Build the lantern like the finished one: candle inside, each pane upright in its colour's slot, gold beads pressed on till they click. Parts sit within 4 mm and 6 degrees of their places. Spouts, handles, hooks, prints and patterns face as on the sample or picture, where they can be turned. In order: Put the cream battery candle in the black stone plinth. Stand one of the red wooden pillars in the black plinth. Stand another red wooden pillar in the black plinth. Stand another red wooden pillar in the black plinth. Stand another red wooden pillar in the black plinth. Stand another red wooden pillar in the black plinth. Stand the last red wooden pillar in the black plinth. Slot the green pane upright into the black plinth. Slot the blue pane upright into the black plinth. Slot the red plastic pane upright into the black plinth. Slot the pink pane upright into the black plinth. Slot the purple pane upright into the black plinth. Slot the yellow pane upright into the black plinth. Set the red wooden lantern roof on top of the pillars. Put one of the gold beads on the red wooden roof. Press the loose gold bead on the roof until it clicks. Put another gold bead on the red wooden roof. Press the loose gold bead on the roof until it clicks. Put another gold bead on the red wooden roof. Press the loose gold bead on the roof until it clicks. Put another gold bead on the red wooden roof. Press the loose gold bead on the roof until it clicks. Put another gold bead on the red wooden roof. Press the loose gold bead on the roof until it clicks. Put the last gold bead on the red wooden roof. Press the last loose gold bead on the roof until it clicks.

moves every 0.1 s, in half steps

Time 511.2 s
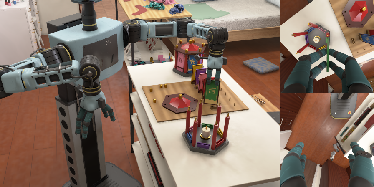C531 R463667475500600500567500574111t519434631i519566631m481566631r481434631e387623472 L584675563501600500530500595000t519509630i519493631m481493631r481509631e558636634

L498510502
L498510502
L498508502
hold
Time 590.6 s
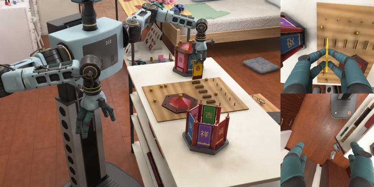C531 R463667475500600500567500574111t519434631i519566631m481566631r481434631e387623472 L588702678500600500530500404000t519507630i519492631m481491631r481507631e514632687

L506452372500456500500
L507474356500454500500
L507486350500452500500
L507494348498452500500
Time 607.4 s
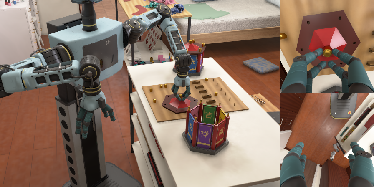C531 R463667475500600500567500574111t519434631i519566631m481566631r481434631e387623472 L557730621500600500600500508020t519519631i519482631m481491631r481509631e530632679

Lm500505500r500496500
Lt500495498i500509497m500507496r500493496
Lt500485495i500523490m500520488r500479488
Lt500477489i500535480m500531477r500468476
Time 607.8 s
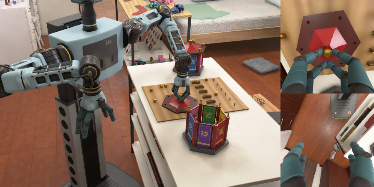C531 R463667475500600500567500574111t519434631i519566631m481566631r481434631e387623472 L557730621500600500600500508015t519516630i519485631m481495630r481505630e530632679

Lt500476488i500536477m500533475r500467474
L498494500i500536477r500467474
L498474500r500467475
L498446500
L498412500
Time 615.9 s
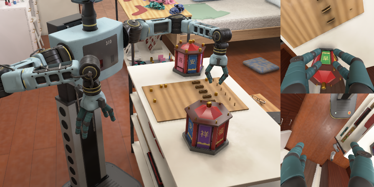C531 R463667475500600500567500574111t519434631i519566631m481566631r481434631e387623472 L595688593495599487597501476029t519523631i519477631m481478631r481523631e549638658

L542560624492486500500
L542566620490486500500
L540572618490484500500
L540578616490484498500
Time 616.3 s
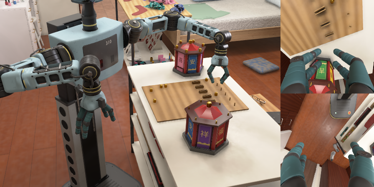C531 R463667475500600500567500574111t519434631i519566631m481566631r481434631e387623472 L602699612495598481599501484029t519523631i519477631m481478631r481523631e543637667

L537582612492484498500
L537584610492486498500
L535586606492486498500
L535586604494486498500
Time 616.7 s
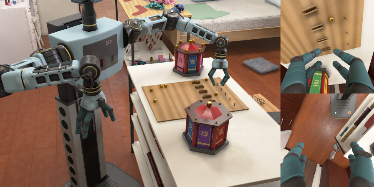C531 R463667475500600500567500574111t519434631i519566631m481566631r481434631e387623472 L608713629497597476600501491029t519523631i519477631m481478631r481523631e541637669

L530580591496490498500
L523570573
L514556547
L507540528500498498500
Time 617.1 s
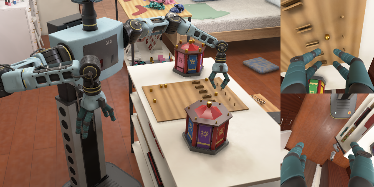C531 R463667475500600500567500574111t519434631i519566631m481566631r481434631e387623472 L612724640498597474600501494029t519523631i519477631m481478631r481523631e543640667

L503524514
L498514506
hold
L498502500
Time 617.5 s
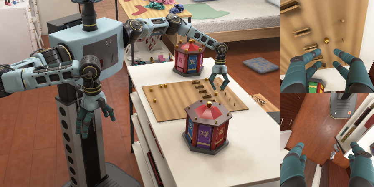C531 R463667475500600500567500574111t519434631i519566631m481566631r481434631e387623472 L612727642499597474600500495029t519523631i519477631m481478631r481523631e544642666

hold
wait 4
L496498498
hold
L496498498
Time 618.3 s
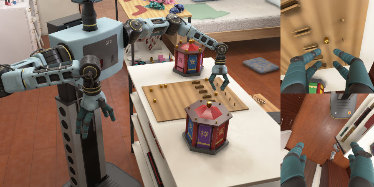C531 R463667475500600500567500574111t519434631i519566631m481566631r481434631e387623472 L612727641499597474600500495029t519523631i519477631m481478631r481523631e544642666

hold
hold
L496520504t500499500
L492540508
L492554510
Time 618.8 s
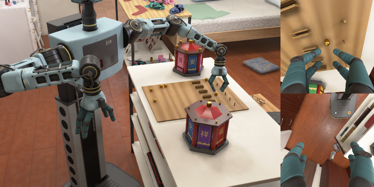C531 R463667475500600500567500574111t519434631i519566631m481566631r481434631e387623472 L612730642499597474600500495028t519522631i519477631m481478631r481523631e544642665

L494554506
L496542504
L496528500
hold
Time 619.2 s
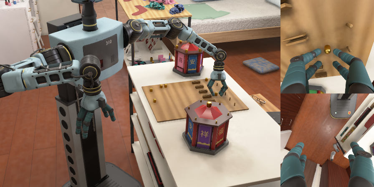C531 R463667475500600500567500574111t519434631i519566631m481566631r481434631e387623472 L611737643499597474600500495028t519522631i519477631m481478631r481523631e545646663

hold
L498500500
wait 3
L498500502t500495500i500504500m500505500r500495500
hold
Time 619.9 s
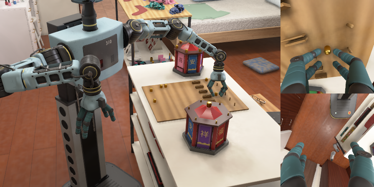C531 R463667475500600500567500574111t519434631i519566631m481566631r481434631e387623472 L611738643499597474600500495028t519522631i519477631m481478631r481523631e546647662

L498500502i500504500m500505500r500495500
Lt500495500i500504500m500505500r500495500
Lt500495500i500504500m500505500r500495500
Li500504500m500505500r500495500
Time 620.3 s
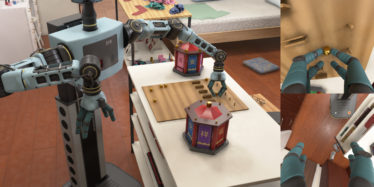C531 R463667475500600500567500574111t519434631i519566631m481566631r481434631e387623472 L611738643499597474600500495016t519515631i519482631m481484631r481516631e546647662

Lt500501500i500499500m500505500r500495500
Lt500501500m500505500r500495500
Lm500505500r500495500
Lm500505500r500495500
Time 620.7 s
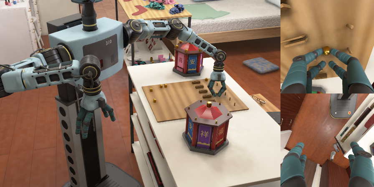C531 R463667475500600500567500574111t519434631i519566631m481566631r481434631e387623472 L611738643499597474600500495018t519515631i519482631m481490631r481510631e546647662

Lm500505500r500495500
Lm500505500r500495500
Lt500494498i500509498m500507497r500493497
Lt500495500i500504500m500503500r500497500
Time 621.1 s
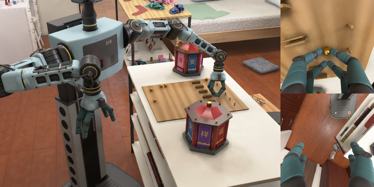C531 R463667475500600500567500574111t519434631i519566631m481566631r481434631e387623472 L611738643499597474600500495016t519515631i519482631m481493631r481507631e546647662

Lt500499500i500501500m500502499r500498499
Lt500494498i500509497m500511495r500489495
Lt500489494i500519492m500520489r500480489
L498494500t500485492i500524488m500525485r500475485
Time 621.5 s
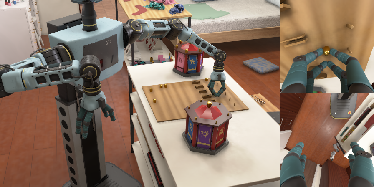C531 R463667475500600500567500574111t519434631i519566631m481566631r481434631e387623472 L611738643499597474600500495013t519513631i519483631m481494631r481506631e546647662

L498474494500498500500t500486493i500523489m500524486r500476486
L495448484500496500500i500524489
L492426454500492500500
L488414422500488500500
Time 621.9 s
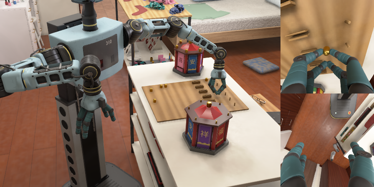C531 R463667475500600500567500574111t519434631i519566631m481566631r481434631e387623472 L611732640499597474600500497012t519512630i519484631m481495631r481505631e544643665

L485414393500486500500
L484420377500484500500
L484426367500484500500
L484432363500482500500
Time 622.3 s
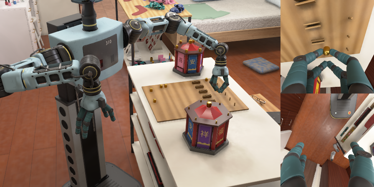C531 R463667475500600500567500574111t519434631i519566631m481566631r481434631e387622472 L609719622501597475600500505012t519512630i519484631m481495631r481505631e543639667

L483434361498482500500
L483436359498482500500
L483436361498484500500
L483436359498484500500
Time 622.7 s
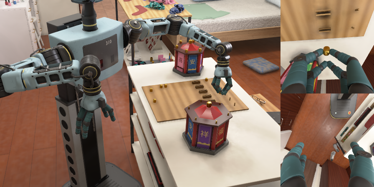C531 R463667475500600500567500574111t519434631i519566631m481566631r481434631e387623472 L607709600504597475599500515012t519512630i519484631m481495631r481505631e547641662

L481436359500484500500
L481436359500482500500
L481436359500482500500
L483436361498482498500e538502406
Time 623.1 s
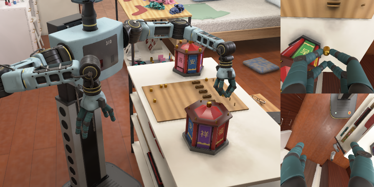C531 R463667475500600500567500574111t519434631i519566631m481566631r481434631e387623472 L605699578506597475597500524012t519512630i519484631m481495631r481505631e553644650

L483436361498484498500
L481438361498484498500
L481442359500484500500
L481450361500484500500
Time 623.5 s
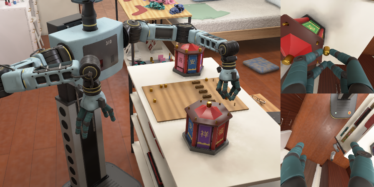C531 R463667475500600500567500574111t519434631i519566631m481566631r481434631e387623472 L603690555508597476594500533012t519512630i519484631m481495631r481505631e558643634

L484468375500488500500
L485488395500492498500
L489508430
L494518462498498498500
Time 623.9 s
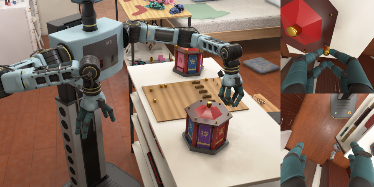C531 R463667475500600500567500574111t519434631i519566631m481566631r481434631e387623472 L601687537509597477593500538012t519512630i519484631m481495631r481505631e559642617

L497518484
L498514496
L498508500
hold
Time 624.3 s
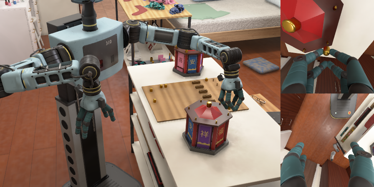C531 R463667475500600500567500574111t519434631i519566631m481566631r481434631e387623472 L601689535510597476592500538012t519512630i519484631m481495631r481505631e558643615

hold
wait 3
L500500504
L500500506t500487495i500524488
hold
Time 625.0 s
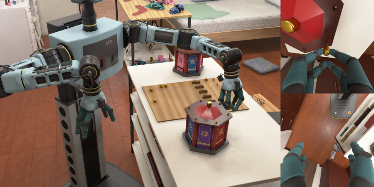C531 R463667475500600500567500574111t519434631i519566631m481566631r481434631e387623472 L601690535510597476592500538012t519512630i519484631m481495631r481505631e558644616

L498498504
hold
hold
L498500502
L500506504
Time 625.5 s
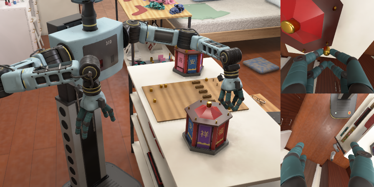C531 R463667475500600500567500574111t519434631i519566631m481566631r481434631e387623472 L601690535510597476592500538012t519512630i519484630m481495631r481505631e559644616

L502510504
L502512504
L500514504
L498514504
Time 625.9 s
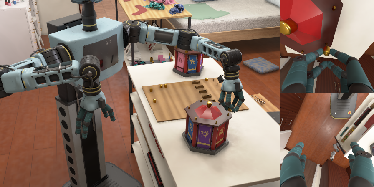C531 R463667475500600500567500574111t519434631i519566631m481566631r481434631e387623472 L601692536510597476592500538012t519512630i519484630m481495631r481505631e558644616

L498516504
L498516502
L498516502
L498514502
